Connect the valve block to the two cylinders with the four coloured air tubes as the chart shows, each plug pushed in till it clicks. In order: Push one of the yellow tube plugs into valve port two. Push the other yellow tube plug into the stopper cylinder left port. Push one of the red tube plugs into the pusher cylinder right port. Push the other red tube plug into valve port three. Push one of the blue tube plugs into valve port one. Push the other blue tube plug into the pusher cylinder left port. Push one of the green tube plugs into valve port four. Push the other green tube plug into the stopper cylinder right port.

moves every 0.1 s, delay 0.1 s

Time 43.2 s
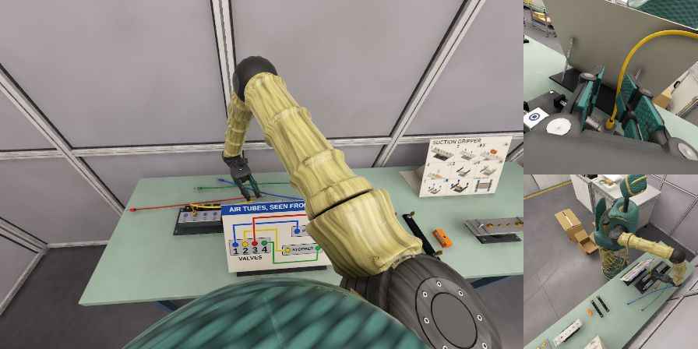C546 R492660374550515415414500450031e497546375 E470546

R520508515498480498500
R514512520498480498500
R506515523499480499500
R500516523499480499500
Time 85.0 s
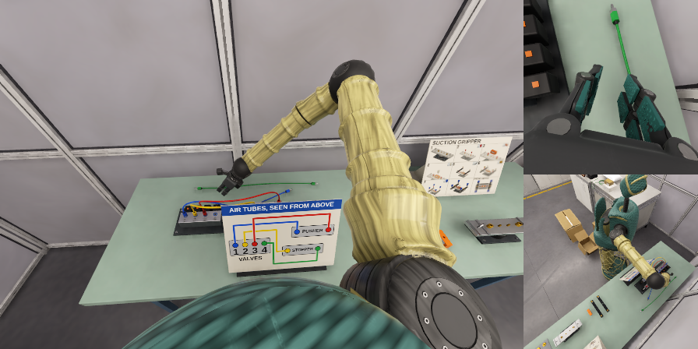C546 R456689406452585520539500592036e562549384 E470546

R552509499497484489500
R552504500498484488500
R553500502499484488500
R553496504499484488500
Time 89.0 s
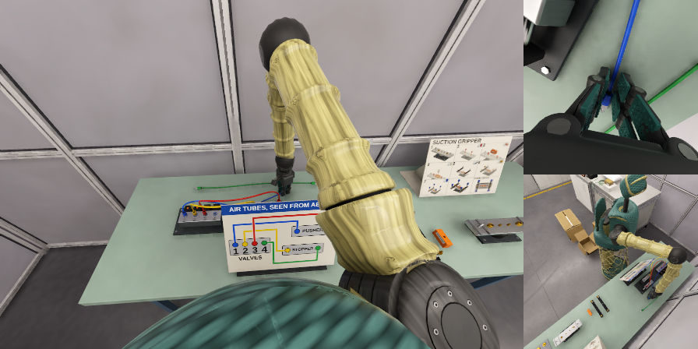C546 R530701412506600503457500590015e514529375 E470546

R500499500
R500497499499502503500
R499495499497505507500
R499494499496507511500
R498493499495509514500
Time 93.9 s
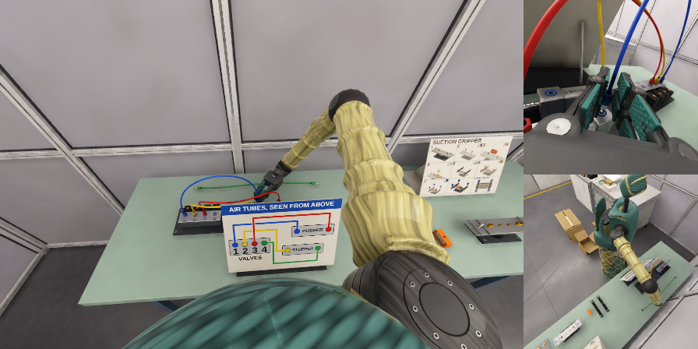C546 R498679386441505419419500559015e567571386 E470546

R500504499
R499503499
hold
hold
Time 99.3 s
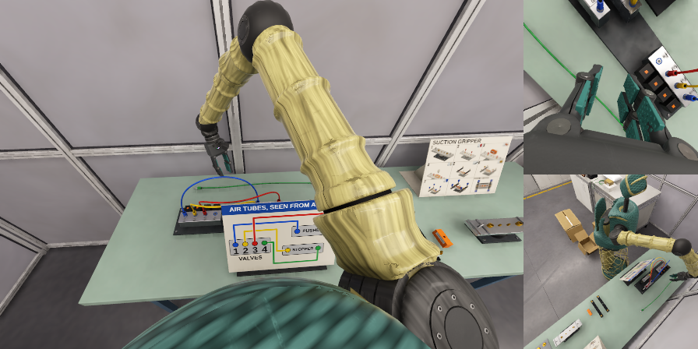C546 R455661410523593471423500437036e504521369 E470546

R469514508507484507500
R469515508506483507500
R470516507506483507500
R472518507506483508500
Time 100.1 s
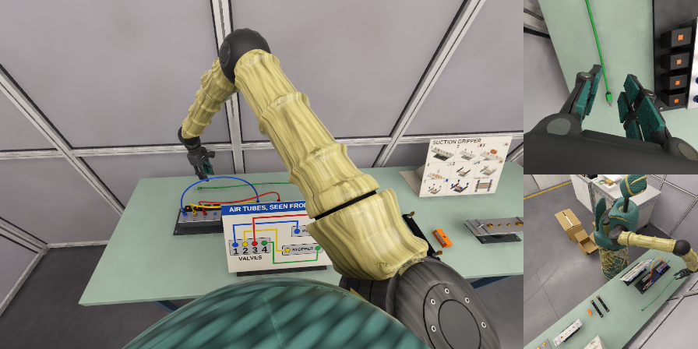C546 R429676416510599496465500406036e492532368 E470546

R481528504502483509500
R486525503502482508500
R492522502502483508500
R496518501501486507500
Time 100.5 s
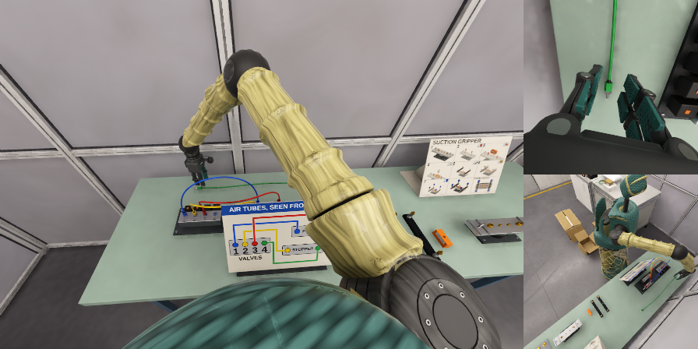C546 R422687418499600500491500400036e493542372 E470546

R499513500500490505500
R500507500500495503500
hold
R500500499500500500500
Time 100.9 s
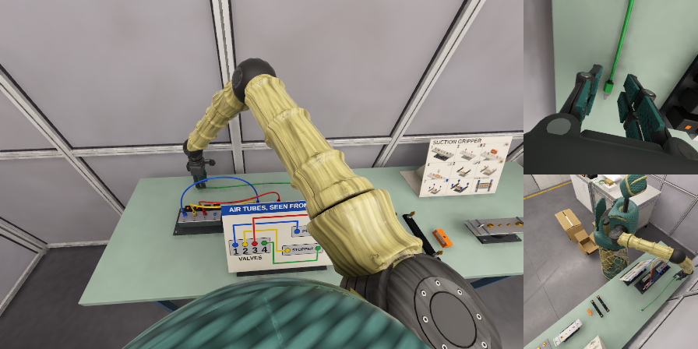C546 R421692418493600500503500400036e497548375 E470546

hold
R501501499
R500507500500499500500
R499514500500497500500
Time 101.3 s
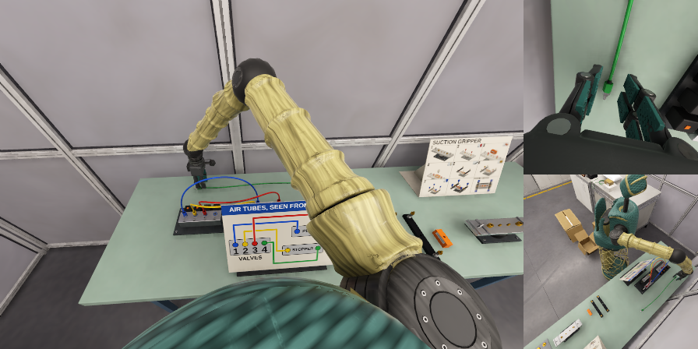C546 R421692418493600500503500400036e497548375 E470546

R498519499
R499518500e500517503
R500514499e499513502
R501509500e499508501
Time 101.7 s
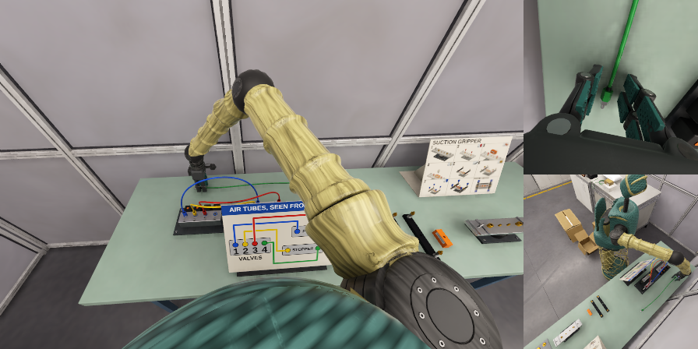C546 R421700418493600500506500400036e496554376 E470546

hold
hold
R500501500500500500491
R500500500500500500464
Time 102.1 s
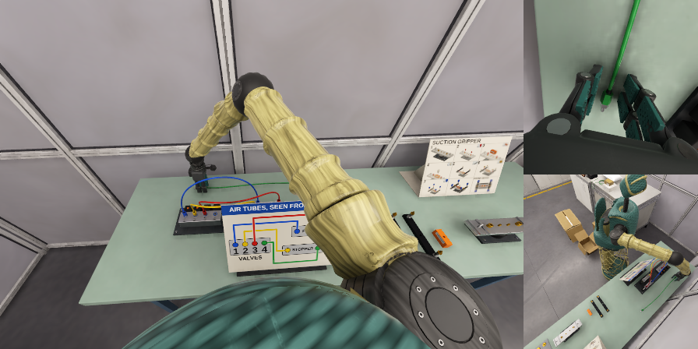C546 R420701418493600500506500400036e496556376 E470546

hold
hold
hold
hold
R500500499
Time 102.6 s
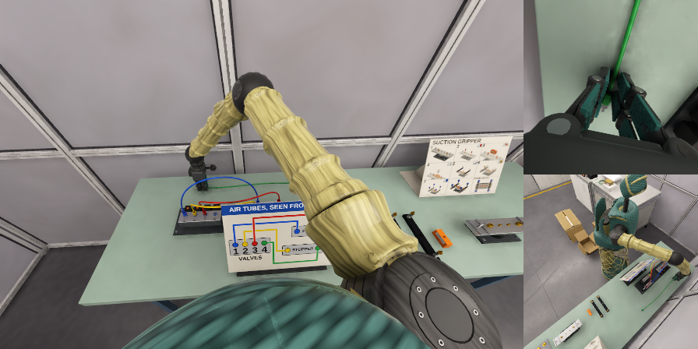C546 R420701418493600500506500400015e496556376 E470546

R500499499
R500496499500503498500
R500493500500507495500
R501490500500510491500
R502489499500513488500
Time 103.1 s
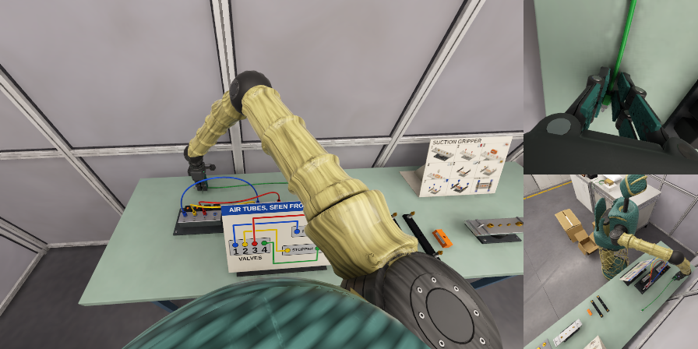C546 R420699418496600500501500400015e493554374 E470546

R503487498499514487500
R505486497498514487500
R508487495497514487500
R511488493497514487500
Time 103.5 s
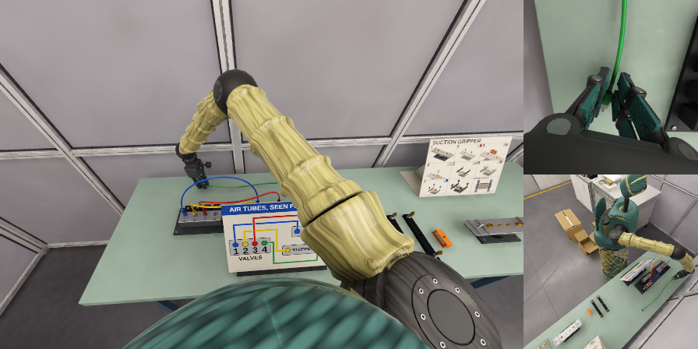C546 R422694417514599497481500402015e484552369 E470546

R514490490496514487500
R517493488495514487500
R517496486494514487500
R518497486493514487500
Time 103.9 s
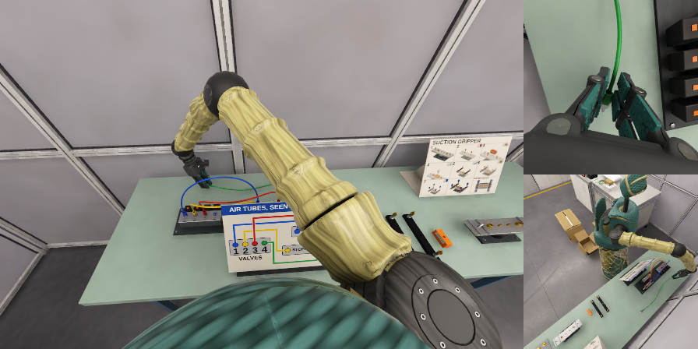C546 R428690413531594487461500408015e480553367 E470546

R518497486493514488500
R517495486493514489500
R516493484492514489500
R515491484491515489500
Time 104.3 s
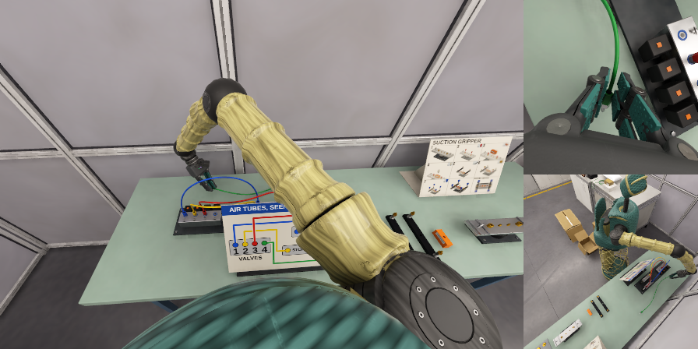C546 R436688407542586470442500418015e479557367 E470546

R513490485490515490500
R511488484490514491500e509510507
R509487484489514491500e510510506
R509486484489514491500e511510507
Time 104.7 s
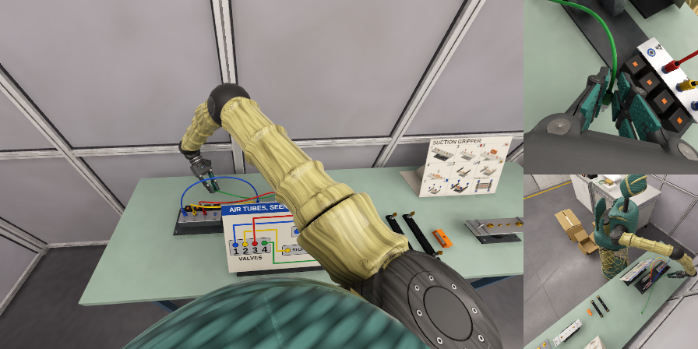C546 R442684400545574450426500433015e481560369 E470546

R508486484489514492500
R507485484488514493500
R507485484487514493500
R506485483487514494500
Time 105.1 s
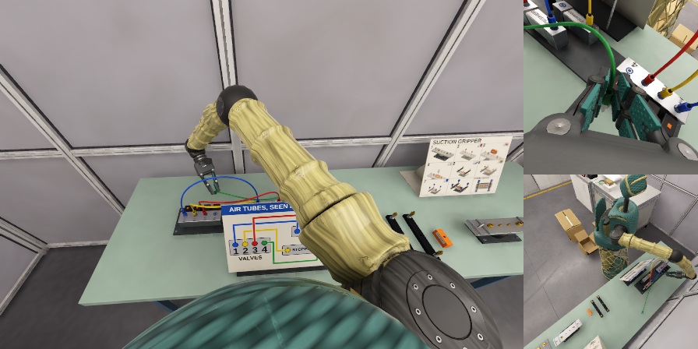C546 R445676393540557428413500452015e488563373 E470546

R505486482487514495500
R506487482487514495500
R505489481487514496500
R504492480486515497500
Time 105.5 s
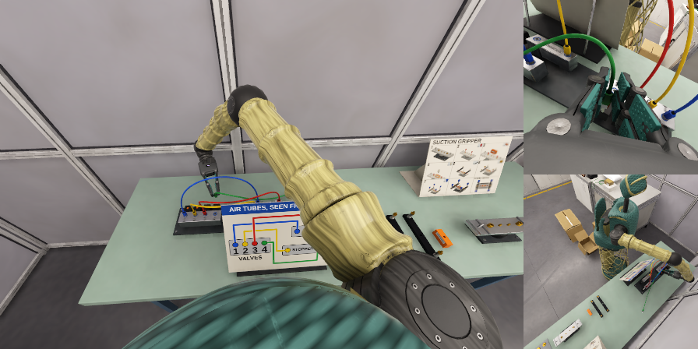C546 R448671386529541414405500468015e493564375 E470546

R503497479486515498500
R503502480486515498500
R501506483486514498500
R499508487487514499500
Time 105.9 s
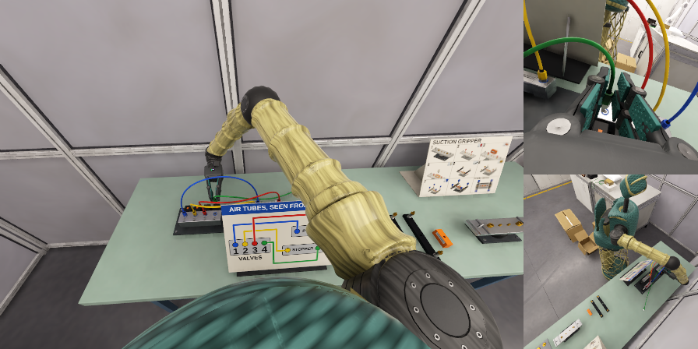C546 R449669377511522403401500489015e502567379 E470546

R499508491490512500500
R500506495493509501500
R500504497496505500500
hold
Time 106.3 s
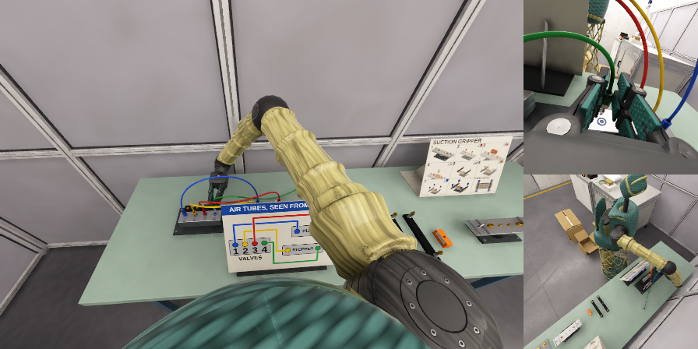C546 R449672373495506400400500505015e509574382 E470546

R499499500500500500500
hold
R499501499
R497506499
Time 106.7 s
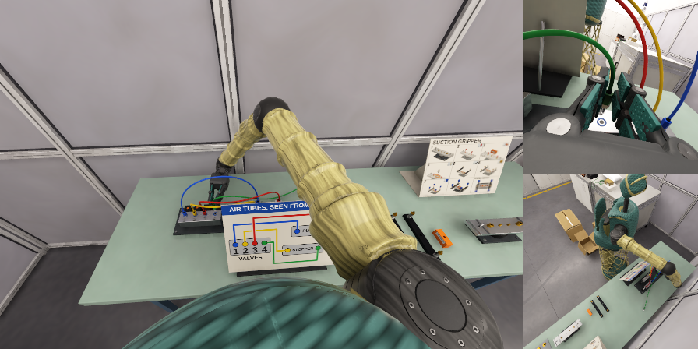C546 R449673373493505400400500507015e509575382 E470546

R495511500
R496513499
R498512499
R500508499
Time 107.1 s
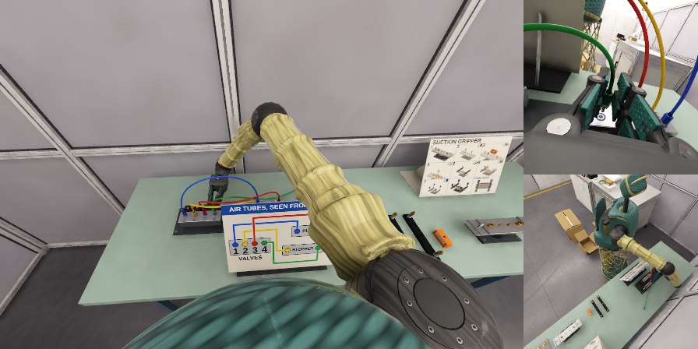C546 R448677373493505400400500507015e508580381 E470546

R500506499
R500505500
R500504500
hold
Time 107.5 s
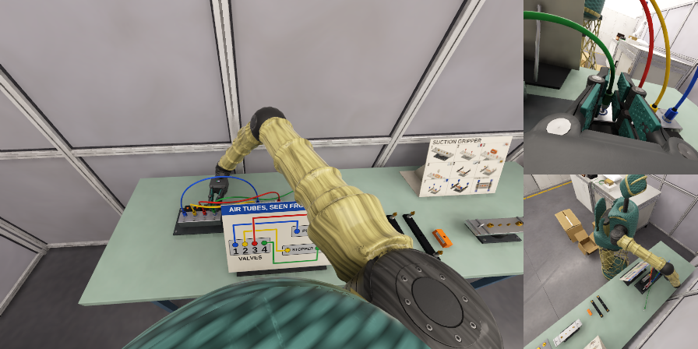C546 R447680373493505400400500507015e507583381 E470546

hold
hold
hold
R500504500
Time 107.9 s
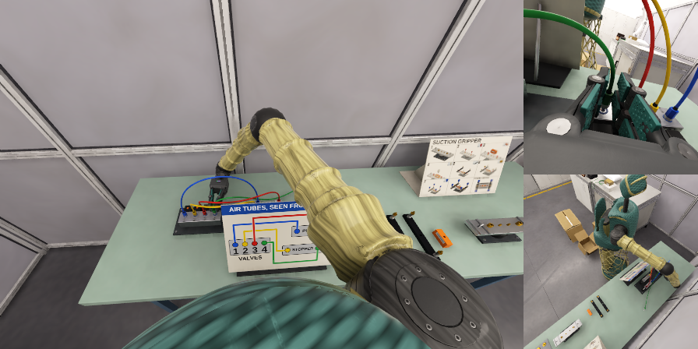C546 R447680373493505400400500507015e507583381 E470546

R500506500
R500508500
R499508500
R499509499
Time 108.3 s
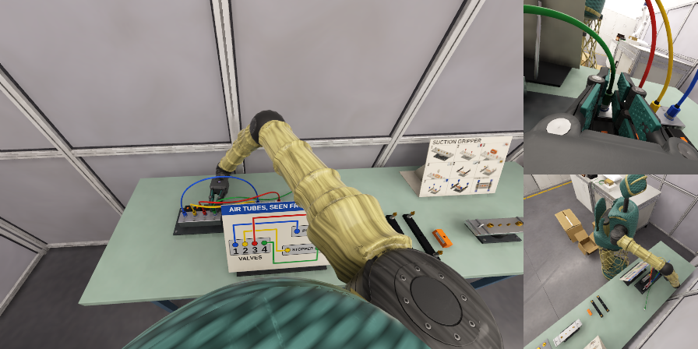C546 R447682373493504400400500507015e506585381 E470546

R500509499
hold
hold
hold
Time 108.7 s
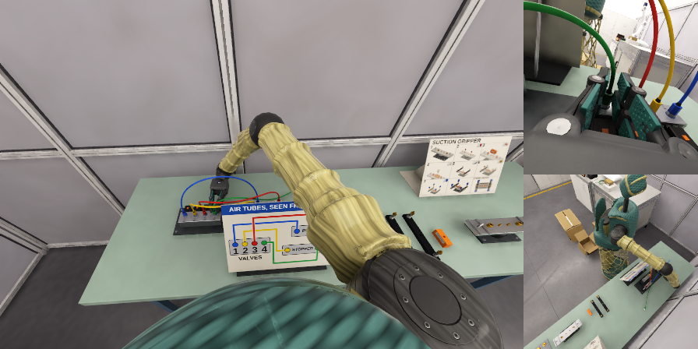C546 R447683374493504400400500507015e506587380 E470546

hold
R500502499
R500499499
hold
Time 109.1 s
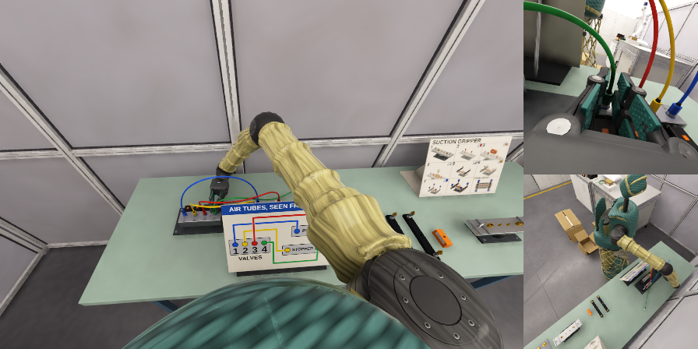C546 R447683373493504400400500507015e506586380 E470546

hold
R499499500500500500515
hold
hold
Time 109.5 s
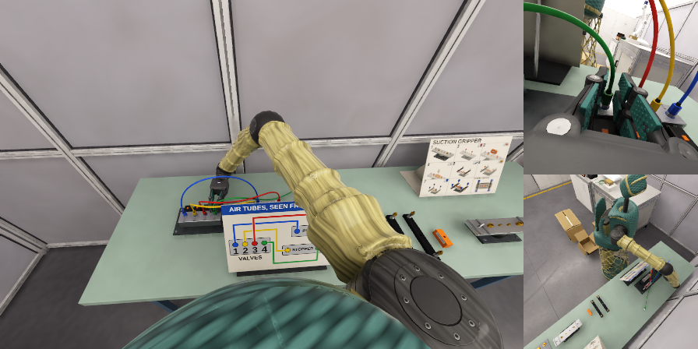C546 R447683373493505400400500507027e506585380 E470546

hold
R501500500501500500500
R500499501502500500500
R500498504504500500500
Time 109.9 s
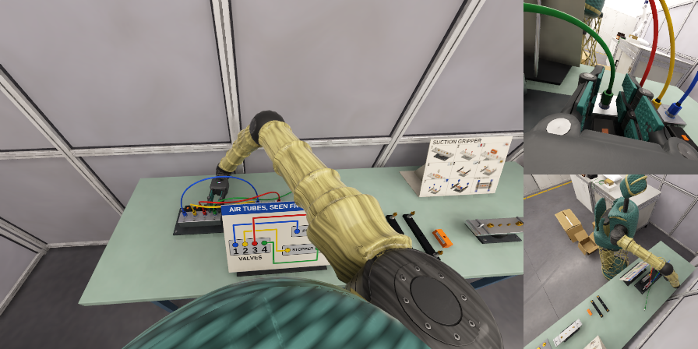C546 R447683373493506400400500507031e506585380 E470546

R500498506506500500500
R501497509509500500500
R501496512512500499500
R503495513513500499500
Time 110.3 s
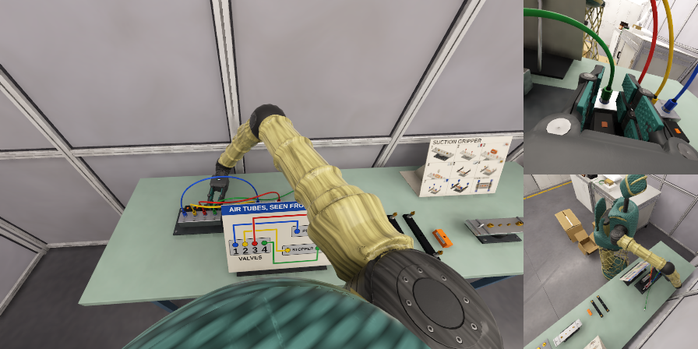C546 R448682377493516402400499507031e506580381 E470546

R507493513512502499500
R515493514512503498500
R524495517515505498500
R534497520517506498500
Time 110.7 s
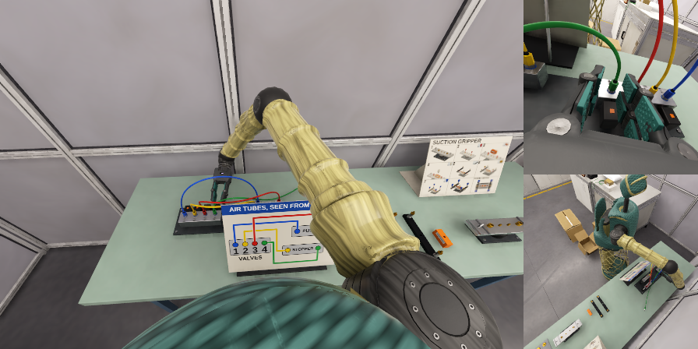C546 R452679383490534407401500510031e510568382 E470546

R544498523518506497500
R548500523517506497505
R551501523517507496500
R552502523517507496500
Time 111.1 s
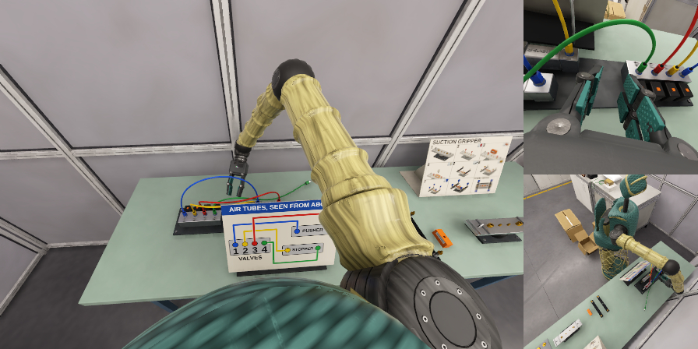C546 R471679393483557420402500520036e523550383 E470546

R552502522517507495500e535468497
R551502520517508494500e532469495
R552501520517508494500
R552501520516508494500
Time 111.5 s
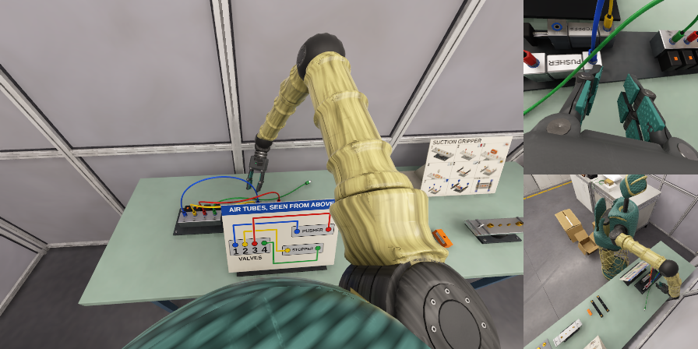C546 R494681402479577439405500532036e538537382 E470546

R552501519516508493500
R552500518515509492500
R553498517515509492500
R553498517514509492500
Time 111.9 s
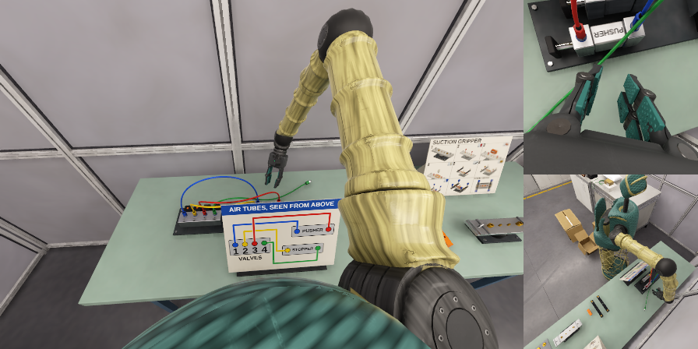C546 R517681411480590461411500545036e548525379 E470546

R553498517513510492500
R553499518513511491500
R553502517512512490500
R550504516511512490500
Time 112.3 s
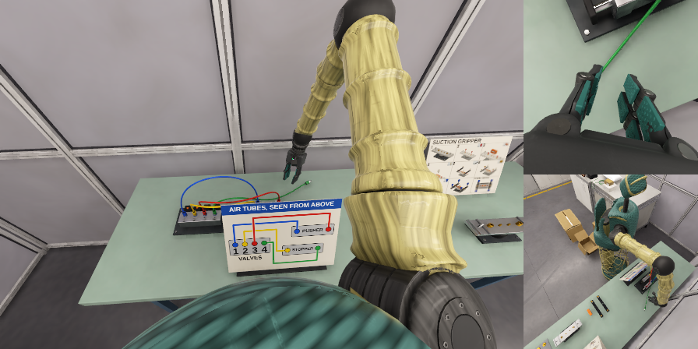C546 R540681419487598483419500558036e555518375 E470546

R544508514510513490500
R534512512509514491500
R525516509508515491500
R516517506507514492500
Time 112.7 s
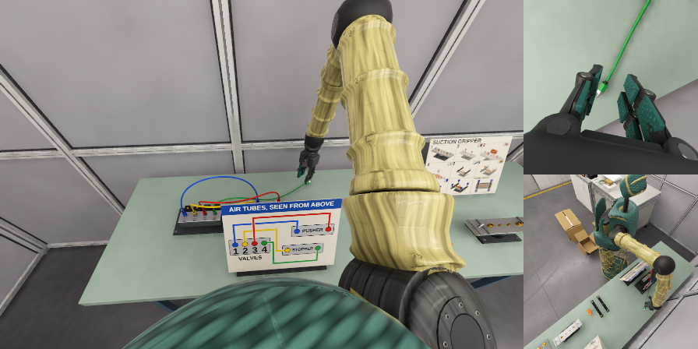C546 R558685425498600498433500574036e553518375 E470546

R507516502505511494500
R501511501503507496500
hold
R499500500
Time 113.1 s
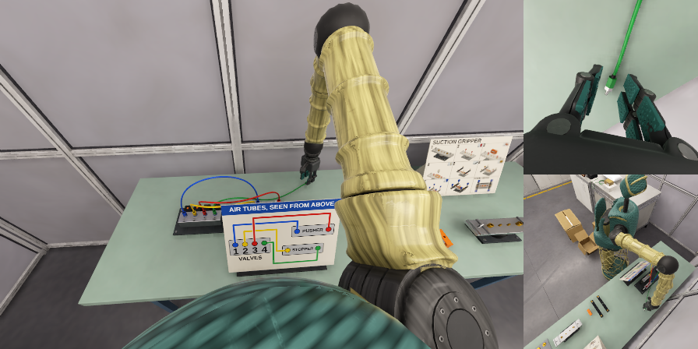C546 R562691426506600504444500583036e545523378 E470546

hold
hold
R493507498500502500500
R489514497500504500500
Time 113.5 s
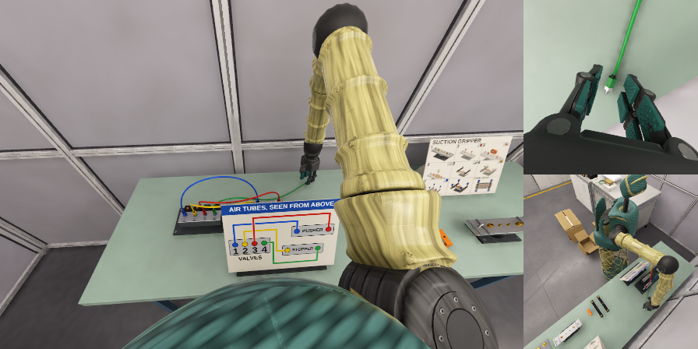C546 R561692426506600504444500583036e544523378 E470546

R493514498500503500500
R498510499
R501509499
R500510499
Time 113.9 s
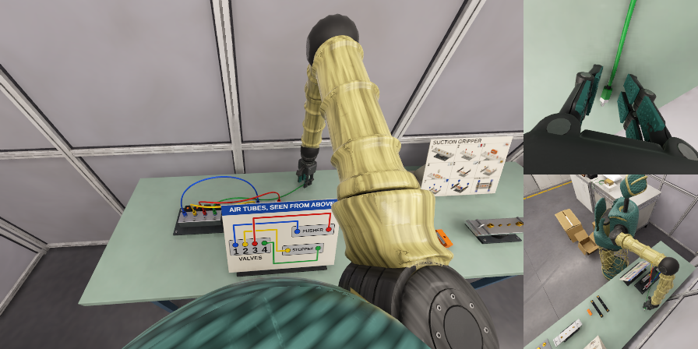C546 R559697425506600504447500585036e542528379 E470546

R499509499
R499507500
R499504500
hold
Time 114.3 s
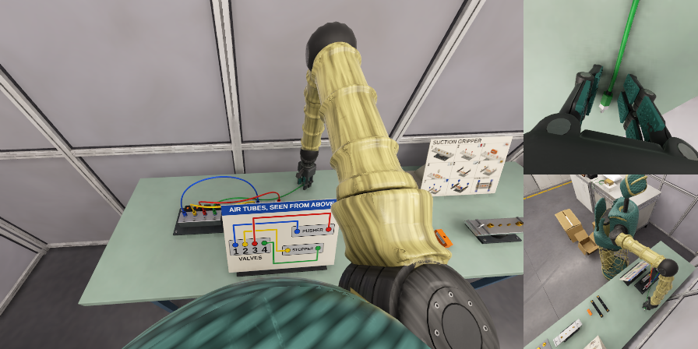C546 R559701425506600504447500585036e542531381 E470546

hold
R500501500500500500490
R500501499500500500490
R500501499500500500490
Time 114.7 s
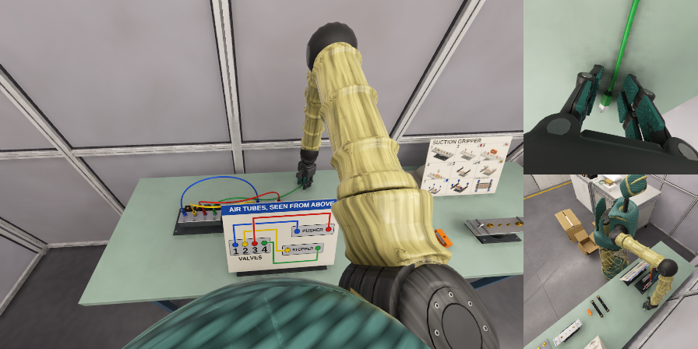C546 R559701425505600503447500585027e543531381 E470546

R500501500500500499475
hold
hold
hold
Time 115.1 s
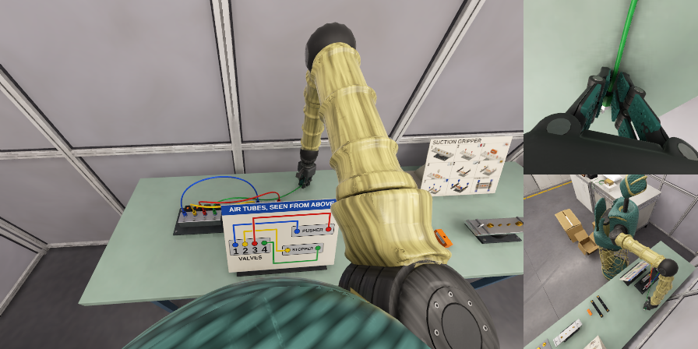C546 R559701425506600503447500585014e542531381 E470546

hold
R500499499
R500496499
R499492499499500502500
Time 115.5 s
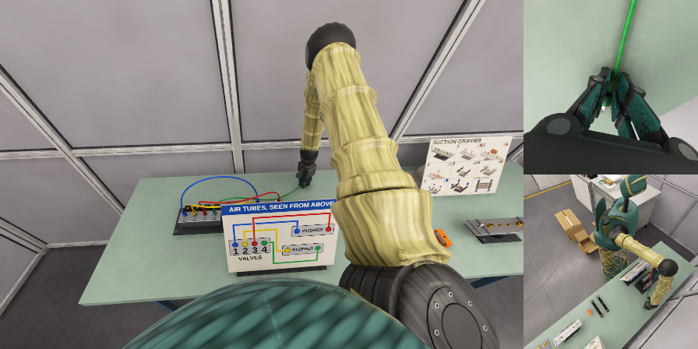C546 R559701425506600503447500585014e542531381 E470546

R499488499497499505500
R499485497494497509500
R500483496492496513500
R500480495490496515500
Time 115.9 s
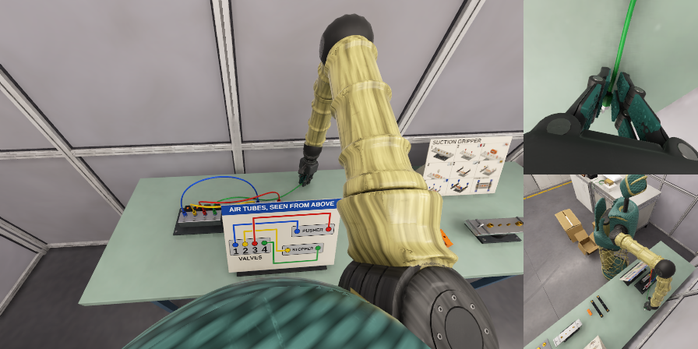C546 R559695425497600497445500583014e550528380 E470546

R499477493489496516500
R499473491489495515500
R501471486489496515500
R501469483488496515500e546496487
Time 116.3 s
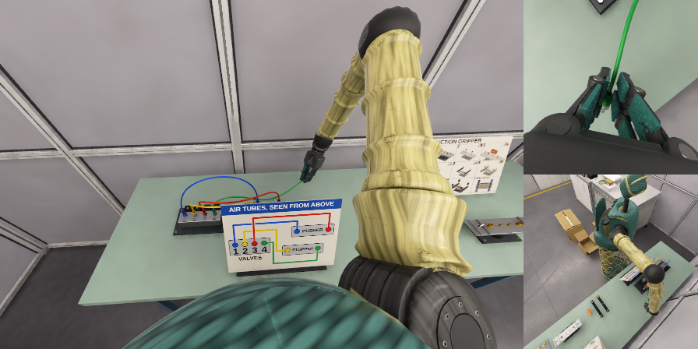C546 R559685421476595481439500579014e571524375 E470546

R501467479488496515500e542496486
R500467474487496515500
R497467468487497515500
R495469464487497515500
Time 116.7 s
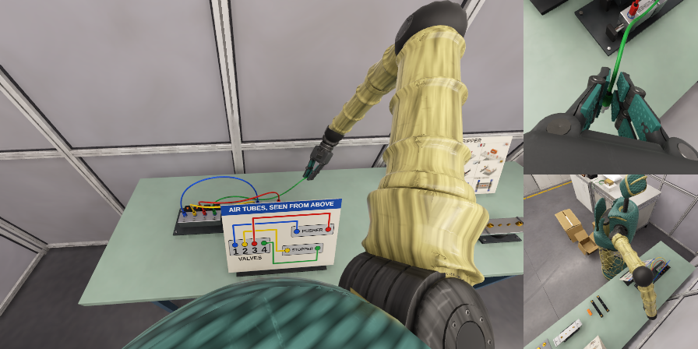C546 R559671412458583464435500576014e588521369 E470546

R493473460486498515500
R489479457486499515500
R485485457486499515500
R481490458487500515500
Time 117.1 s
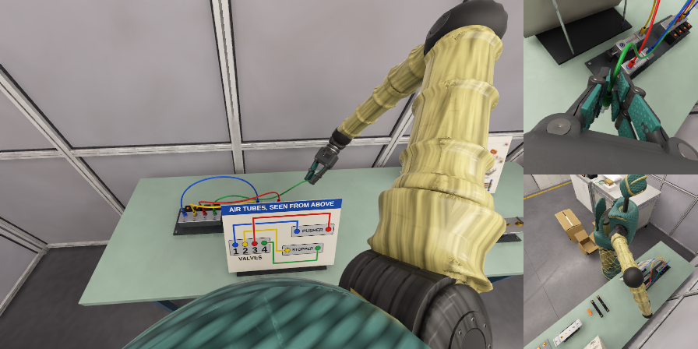C546 R556661395443565449433500574014e601520364 E470546

R478494458487502515500
R474498461487504515500
R469502464488506514500
R464505470489508514500
